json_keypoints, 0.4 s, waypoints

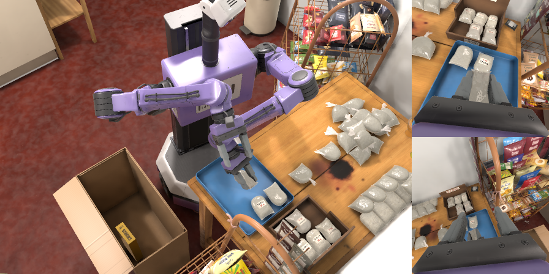R 494 -131 1100, 74 0 -67, 0 -100 0, 63. L 484 -57 847, 68 22 -70, 31 -95 0, 36. Base. Camera 988 -496 2178, -47 24 -85, 45 90 1
{"right": {"points": [404.8, -130.9, 1180.0, 493.9, -89.0, 1099.9, 493.9, -172.2, 1099.5]}, "left": {"points": [402.3, -84.3, 931.0, 492.9, -84.2, 847.4, 475.4, -30.7, 847.5]}, "base": [0.0, 0.0, 0.000]}

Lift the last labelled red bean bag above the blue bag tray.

{"right": {"points": [405.0, -130.9, 1179.9, 494.2, -89.0, 1099.7, 494.1, -172.2, 1099.4]}, "left": {"points": [402.4, -84.5, 940.5, 492.8, -83.5, 857.1, 475.8, -31.6, 857.2]}}
